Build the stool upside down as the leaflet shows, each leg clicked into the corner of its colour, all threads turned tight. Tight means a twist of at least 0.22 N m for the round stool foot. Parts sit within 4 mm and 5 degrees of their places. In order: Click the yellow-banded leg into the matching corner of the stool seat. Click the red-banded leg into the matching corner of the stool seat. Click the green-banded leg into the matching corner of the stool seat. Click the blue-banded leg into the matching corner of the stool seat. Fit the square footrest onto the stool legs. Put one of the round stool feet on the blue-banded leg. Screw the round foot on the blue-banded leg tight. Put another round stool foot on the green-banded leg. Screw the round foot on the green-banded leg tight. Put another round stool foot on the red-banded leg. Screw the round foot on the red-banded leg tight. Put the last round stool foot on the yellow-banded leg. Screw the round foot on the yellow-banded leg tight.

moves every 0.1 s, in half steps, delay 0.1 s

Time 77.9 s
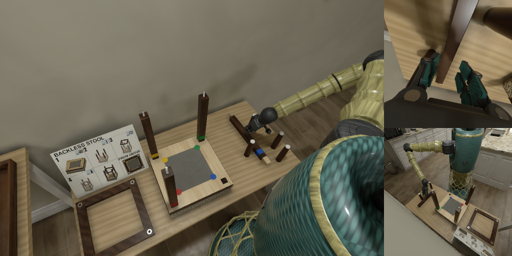C553 R598770447485594530411500455047e697636432

R496518501
R493538507
R493552511
R495554511
R497548508500500502500
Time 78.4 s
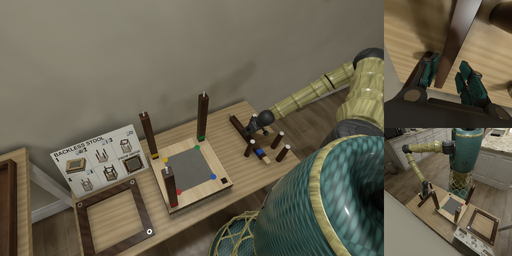C553 R597779449485594530411500455047e690637437

R495538505
R498534502
R500532500
R500528498
R500524498
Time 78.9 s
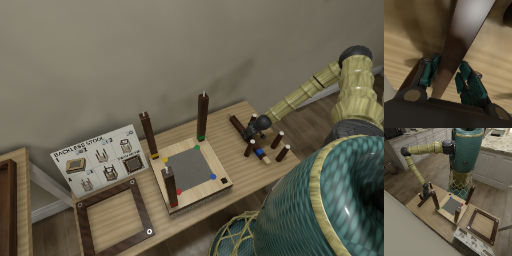C553 R597789450484594530411500455047e678639444

R500514500
hold
hold
R500498498500500500460
R498500498500500500460
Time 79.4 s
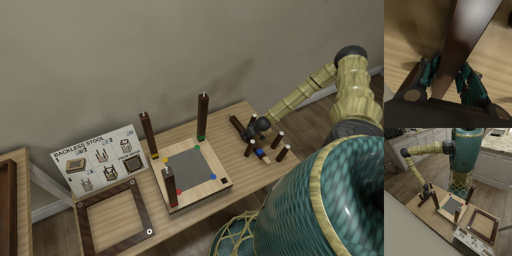C553 R597792450484594530411500455047e675640446

R498500500500500500460
R498498500500500500462
hold
hold
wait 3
R500474498
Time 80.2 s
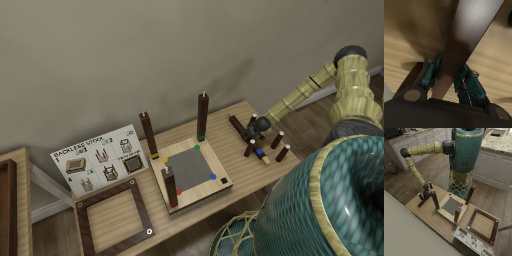C553 R597792450485594530411500455038e674640446

R500450498
R500432496500498502500
R499424492501496506500
R500416484502492514500e599484436
R501408476501486522500e609482417
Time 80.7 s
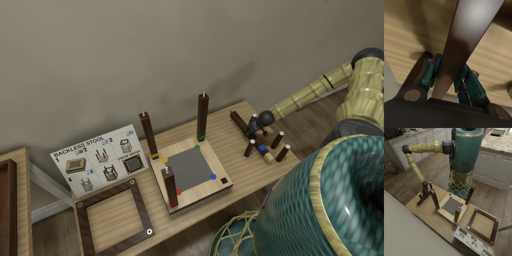C553 R596777449481594529412497453038e689637438

R506408470501482526500e610482405
R504406468502480531500
R504406466502478531500
R502406466502478531500
R500410466502480531500
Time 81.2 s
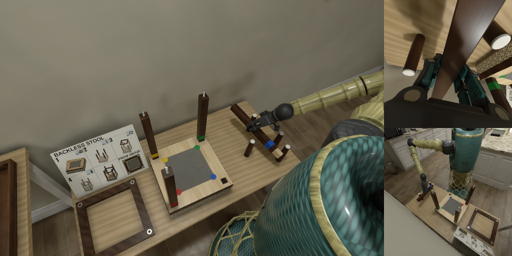C553 R597755442456586525424478439038e716631413

R498414466502480531500
R492418463504480531500
R487422460506480531500
R483426458508480531500
R481432457510480531500
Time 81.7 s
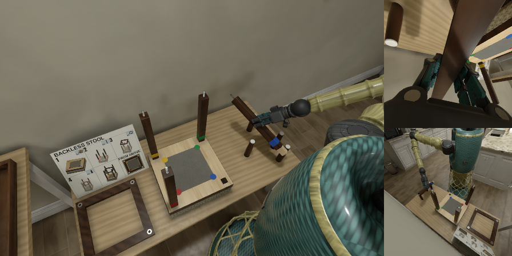C553 R595730431427566517448462424038e727616398

R475438457510480529500
R471444456512482530500
R467448454514484530500e523536462
R464452451516484530500
R462456451517484528500
